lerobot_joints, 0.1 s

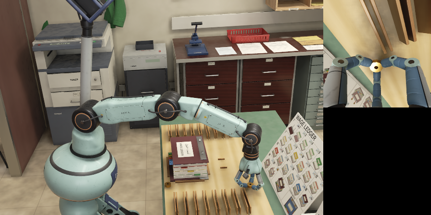R joints 18 63 40 3 67 -143, 639 -211 33, 1 0 -100, -57 83 -1, 22, tips 0 -21 132, 15 9 132, -16 9 132. Torso joints 241. Base. Camera 296 -1515 1058, 0 90 -44, 100 -2 -5
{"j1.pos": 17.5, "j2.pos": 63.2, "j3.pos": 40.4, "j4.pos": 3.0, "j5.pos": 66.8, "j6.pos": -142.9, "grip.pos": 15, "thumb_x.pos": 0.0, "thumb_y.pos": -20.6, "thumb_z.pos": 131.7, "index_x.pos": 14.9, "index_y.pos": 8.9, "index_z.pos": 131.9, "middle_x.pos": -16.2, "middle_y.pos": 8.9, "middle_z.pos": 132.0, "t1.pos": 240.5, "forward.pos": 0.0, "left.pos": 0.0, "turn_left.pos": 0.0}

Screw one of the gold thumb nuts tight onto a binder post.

{"j1.pos": 17.7, "j2.pos": 59.7, "j3.pos": 41.4, "j4.pos": 3.1, "j5.pos": 69.4, "j6.pos": -145.4, "grip.pos": 5, "thumb_x.pos": 0.0, "thumb_y.pos": -16.0, "thumb_z.pos": 129.1, "index_x.pos": 9.3, "index_y.pos": 4.9, "index_z.pos": 127.8, "middle_x.pos": -9.3, "middle_y.pos": 5.1, "middle_z.pos": 127.9, "t1.pos": 240.6, "forward.pos": 0.0, "left.pos": 0.0, "turn_left.pos": 0.0}
